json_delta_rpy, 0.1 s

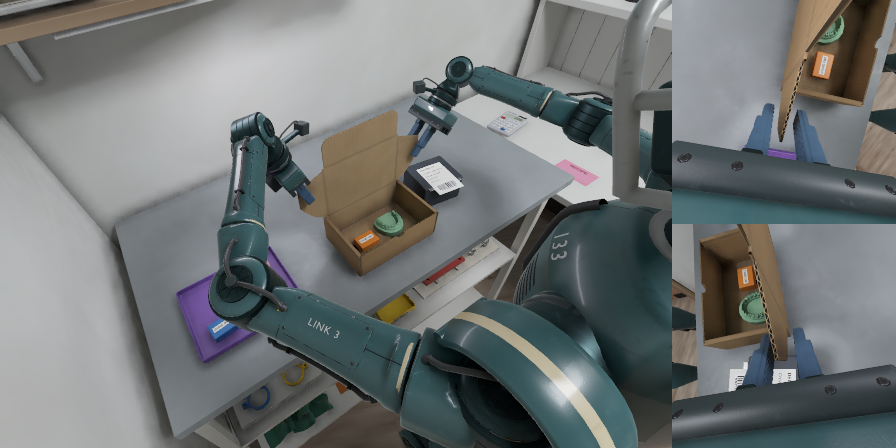R 588 -154 162, 0 65 -76, 100 0 0, 23. L 585 162 182, 0 -37 -93, -100 1 0, 24. Base. Camera 43 389 717, 59 -32 -74, -55 -83 -7

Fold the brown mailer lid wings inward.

{"right": {"grip": 0.00}, "left": {"position": {"x": 0.0, "y": -0.1, "z": 0.3}, "grip": 0.00}}
